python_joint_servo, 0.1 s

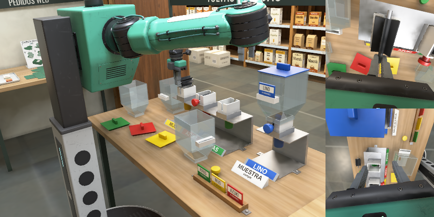R joints 105 69 -94 115 99 -96 -55, 500 -362 439, 0 0 -100, -98 -21 0, 60. L joints 69 34 -83 115 72 -93 -100, 481 93 243, -1 0 -100, 0 -100 0, 7. Torso joints 743. Base. Camera -396 -1209 710, 48 80 -36, 84 -53 -8
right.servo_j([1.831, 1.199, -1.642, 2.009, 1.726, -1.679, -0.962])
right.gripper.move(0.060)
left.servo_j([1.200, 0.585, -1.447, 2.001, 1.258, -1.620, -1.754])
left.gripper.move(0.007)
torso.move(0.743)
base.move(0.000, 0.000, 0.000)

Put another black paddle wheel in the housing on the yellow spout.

left.servo_j([1.172, 0.585, -1.467, 1.985, 1.223, -1.594, -1.763])
left.gripper.move(0.000)
